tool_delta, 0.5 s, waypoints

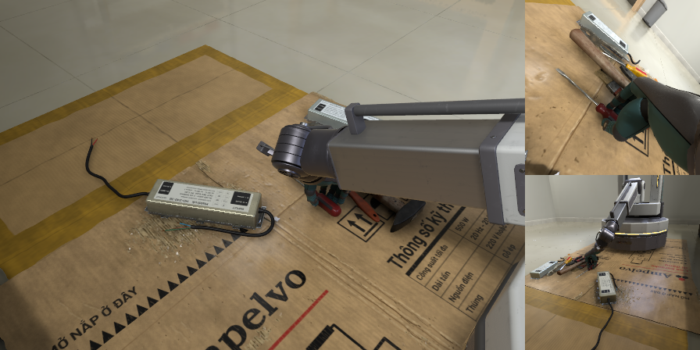R 121 630 607, 0 100 0, 70 0 71, 16, tips 17 32 122, 22 63 123, 4 63 122, -12 60 119, -27 60 108. Camera 655, 0 68 73, 100 0 0

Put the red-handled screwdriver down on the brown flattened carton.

R500500483500500500485t500523491i499485496m500493497r501495498l500501500
